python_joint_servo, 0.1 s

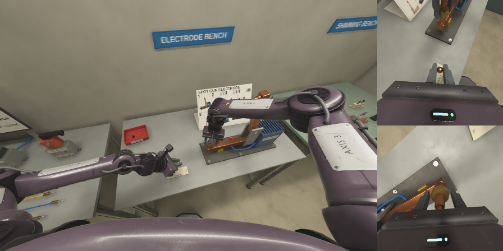R joints 91 16 -124 74 -58 10 -19, 540 -117 130, 0 -1 -100, 19 98 -1, 52. L joints 40 60 -80 122 -24 -28 -117, 401 64 152, 39 -52 -76, -80 -60 0, 15. Torso joints 945. Base. Head 2 50. Camera 134 4 772, 64 2 -77, 3 -100 0
right.servo_j([1.596, 0.287, -2.171, 1.290, -1.005, 0.169, -0.332])
right.gripper.move(0.052)
left.servo_j([0.699, 1.043, -1.404, 2.129, -0.414, -0.494, -2.035])
left.gripper.move(0.015)
torso.move(0.945)
base.move(0.000, 0.000, 0.000)
head.move(0.032, 0.871)

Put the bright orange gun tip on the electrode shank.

right.servo_j([1.625, 0.276, -2.214, 1.305, -0.973, 0.194, -0.706])
right.gripper.move(0.012)
left.servo_j([0.703, 1.045, -1.401, 2.135, -0.422, -0.496, -2.028])
left.gripper.move(0.000)
torso.move(0.943)
